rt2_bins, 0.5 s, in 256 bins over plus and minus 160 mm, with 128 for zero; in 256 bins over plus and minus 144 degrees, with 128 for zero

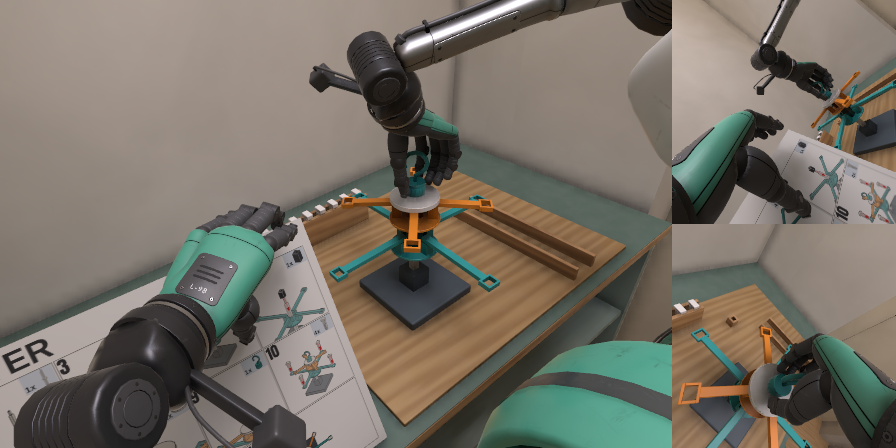R 492 -39 233, -1 0 -100, 26 -97 0, 34, tips 15 21 124, 21 69 125, 4 71 126, -12 68 122, -27 69 109. L 406 251 266, 54 -39 -74, -34 70 -62, 96, tips 15 12 123, 21 -106 124, 4 -106 125, -13 -107 122, -28 -104 102. Base. Camera 75 360 565, 70 -43 -57, -57 -82 -9

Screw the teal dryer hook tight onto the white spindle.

0 127 130 127 128 128 184 156 128 128 128 128 128 128 128 128 128 128 128 128 128 129 128 128 128 128 128 128 128 0 128 128 128 128 128 128 128 128 128 128 128 128 128 128 128 128 128 128
